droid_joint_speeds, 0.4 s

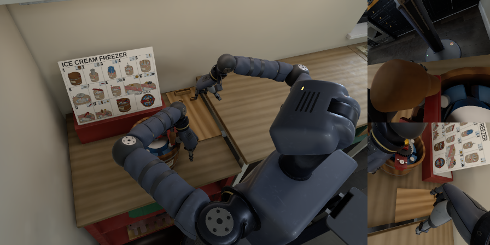R joints 81 49 -74 107 73 -82 17, 526 -197 284, -13 -27 -95, 77 57 -27, 68, tips 15 -10 124, 15 102 125, 6 44 74, -10 40 66, -21 39 60. L joints 85 12 -107 83 113 -79 -101, 436 10 137, 19 9 -98, 96 20 21, 70, tips 16 11 122, 15 -104 124, 6 -44 74, -9 -40 66, -21 -39 60. Torso joints 716. Base. Camera 24 408 1063, 45 -43 -78, -63 -78 6

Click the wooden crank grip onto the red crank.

[0.00, 0.00, 0.00, 0.00, 0.00, 0.00, 0.00, 0.29, 0.000, 0.000, 0.000, 0.000, 0.000, 0.000, 0.000, 0.000, 0.000, 0.000, 0.000, 0.000, 0.000, 0.000, 0.000, 0.01, 0.00, 0.01, -0.01, 0.01, -0.01, 0.00, 0.44, -0.007, -0.001, 0.000, 0.000, 0.000, 0.000, 0.000, 0.000, 0.000, 0.000, 0.000, 0.000, 0.000, 0.000, 0.000, 0.000, 0.000, 0.000, 0.000]
